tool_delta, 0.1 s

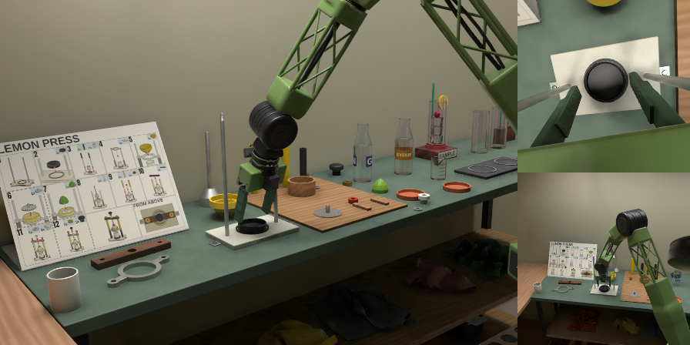R -30 482 1439, -22 94 25, 75 0 66, 77. Base. Camera 536, -1 25 97, 100 3 0

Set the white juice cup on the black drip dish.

R477496460500500500500 B500500500
